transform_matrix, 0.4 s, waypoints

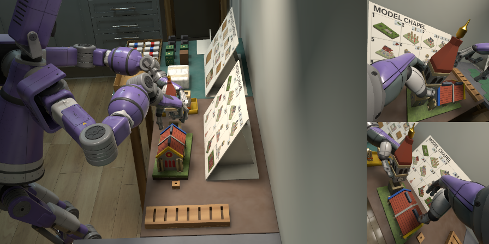R 383 -361 203, 0 0 -100, 98 -18 0, 68, tips 15 5 124, 23 88 125, 6 88 126, -9 40 66. L 475 -246 162, -58 -58 -58, -72 69 3, 38, tips 14 -18 124, 24 -71 125, 6 -72 125, -9 -34 67. Base. Camera -423 -1512 1166, 49 66 -57, 77 -63 -7
right matrix: 0.175 0.985 0.002 0.383 0.985 -0.175 -0.003 -0.361 -0.003 0.002 -1.000 0.203; gripper: 0.068; thumb: 0.015 0.005 0.124; index: 0.023 0.088 0.125; middle: 0.006 0.088 0.126; ring: -0.009 0.040 0.066
left matrix: -0.386 -0.719 -0.578 0.475 -0.431 0.694 -0.576 -0.246 0.816 0.027 -0.578 0.162; gripper: 0.038; thumb: 0.014 -0.018 0.124; index: 0.024 -0.071 0.125; middle: 0.006 -0.072 0.125; ring: -0.009 -0.034 0.067
base: 0.000 0.000 0.000

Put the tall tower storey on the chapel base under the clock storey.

right matrix: 0.176 0.984 0.001 0.382 0.984 -0.176 -0.003 -0.361 -0.003 0.001 -1.000 0.203; index: 0.024 0.088 0.125; middle: 0.007 0.088 0.126; ring: -0.009 0.039 0.066
left matrix: -0.386 -0.723 -0.573 0.477 -0.433 0.691 -0.579 -0.253 0.814 0.025 -0.580 0.144; gripper: 0.024; thumb: 0.017 -0.046 0.117; index: 0.022 -0.057 0.122; middle: 0.006 -0.060 0.121
